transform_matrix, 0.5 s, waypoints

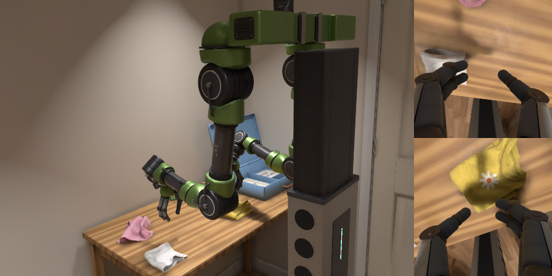R 451 -223 137, 1 0 -100, -34 -94 0, 40, tips 0 -29 145, 12 28 146, -12 28 147. L 477 127 130, 1 0 -100, 9 -100 0, 49, tips 0 34 146, 12 -33 147, -12 -32 147. Base. Camera -602 1009 782, 68 -70 -24, -73 -69 -5
right matrix: 0.940 -0.342 0.007 0.451 -0.342 -0.940 -0.004 -0.223 0.008 0.001 -1.000 0.137; gripper: 0.040; thumb: 0.000 -0.029 0.145; index: 0.012 0.028 0.146; middle: -0.012 0.028 0.147
left matrix: 0.996 0.086 0.005 0.477 0.086 -0.996 -0.003 0.127 0.005 0.004 -1.000 0.130; gripper: 0.049; thumb: 0.000 0.034 0.146; index: 0.012 -0.033 0.147; middle: -0.012 -0.032 0.147
base: 0.000 0.000 0.000

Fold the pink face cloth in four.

right matrix: 0.940 -0.342 0.001 0.460 -0.342 -0.940 0.000 -0.230 0.001 -0.001 -1.000 0.131; thumb: 0.000 -0.028 0.145; index: 0.012 0.029 0.146; middle: -0.012 0.029 0.146
left matrix: 0.996 0.085 -0.001 0.486 0.085 -0.996 0.003 0.120 -0.001 -0.003 -1.000 0.126; gripper: 0.050; middle: -0.012 -0.033 0.147
base: 0.058 -0.022 0.000
